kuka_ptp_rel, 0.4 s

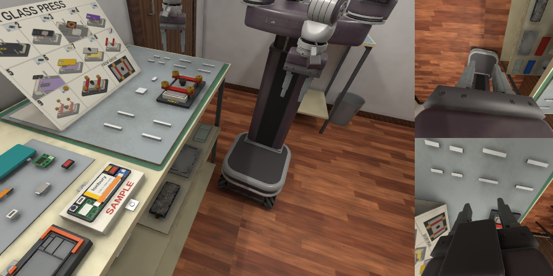R joints 47 20 40 100 1 20 102, 291 -439 947, 1 0 -100, -49 87 -1, 60. L joints -21 31 27 98 1 25 -161, 411 53 947, -1 -1 -100, 0 -100 1, 40. Torso joints 789. Base. Camera 1017 42 1253, -68 -28 -68, -43 90 6

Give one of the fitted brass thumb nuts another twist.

R: PTP_REL {A1 10.78, A2 -0.86, A3 -0.03, A4 0.87, A5 0.17, A6 -0.01, A7 -10.95}
L: PTP_REL {A1 0.10, A2 0.11, A3 -0.03, A4 -0.11, A5 0.07, A6 0.06, A7 -0.16}
